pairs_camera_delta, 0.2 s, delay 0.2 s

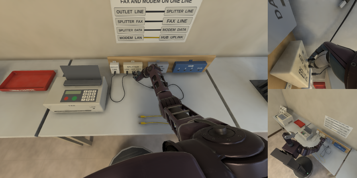R 1 -122 807, -70 -47 54, -6 79 61, 0, tips 9 33 104, 13 49 106, 5 38 53, -9 36 47, -19 35 43. Base. Head -19 55. Camera 655, 0 -57 -82

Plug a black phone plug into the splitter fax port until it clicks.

position x=-1 y=-3 z=+1 rotation rx=+3.9 ry=+8.0 rz=+6.5 grip=+1 thumb thumb_x=+6 thumb_y=+17 thumb_z=-6 index index_x=+4 index_y=-22 index_z=-10 middle middle_x=+0 middle_y=+0 middle_z=+0 ring ring_x=+0 ring_y=+0 ring_z=+0 little little_x=+0 little_y=+0 little_z=+0 | base forward=+0 left=+0 turn_left=+0.0
